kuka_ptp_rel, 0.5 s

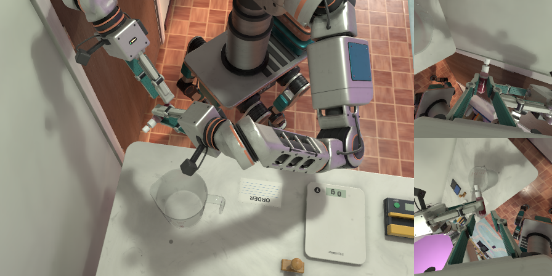R joints 103 -14 -64 50 -110 103 24, 545 236 371, -15 56 -82, 14 -81 -57, 45. L joints 54 52 -15 103 141 -108 90, 564 276 339, 21 -79 -57, 15 -55 82, 20. Torso joints 235. Camera 742 663 1146, -25 -32 -91, -80 60 1

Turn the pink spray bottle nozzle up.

R: PTP_REL {A1 -2.01, A2 -1.88, A3 -0.78, A4 -0.52, A5 -0.60, A6 -2.58, A7 1.19}
L: PTP_REL {A1 0.07, A2 -0.03, A3 -0.06, A4 0.05, A5 -0.05, A6 0.01, A7 0.08}
L: GRIP(15.7)
